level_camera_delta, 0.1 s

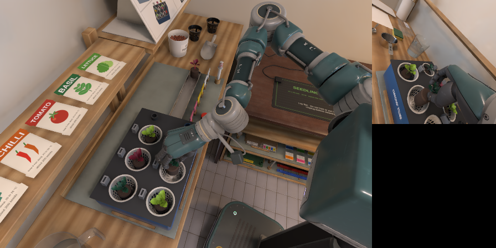R -16 561 268, -28 96 0, -90 -27 -35, 18, tips 15 32 124, 24 64 125, 6 65 125, -10 41 61, -21 40 55. Base. Camera 731, 4 81 59, 100 -5 0

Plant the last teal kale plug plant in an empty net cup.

R501485501501500497499t500500499i500500500m500499500r500500501l500500501 B500500500
